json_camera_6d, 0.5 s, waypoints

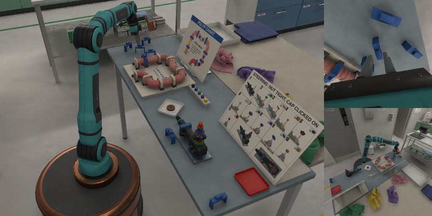R -155 -439 1991, 21 76 61, 1 -63 78, 28. Base. Camera 1848, 0 -78 -63
{"arm": {"position": [-0.155, -0.439, 1.991], "rotation": [-0.977, 0.164, 0.139, 0.006, -0.627, 0.779], "gripper": 0.028}, "base": [0.000, 0.000, 0.000]}

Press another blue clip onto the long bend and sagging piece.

{"arm": {"position": [-0.150, -0.423, 2.005], "rotation": [-0.977, 0.163, 0.139, 0.006, -0.627, 0.779], "gripper": 0.028}, "base": [0.000, 0.000, 0.000]}
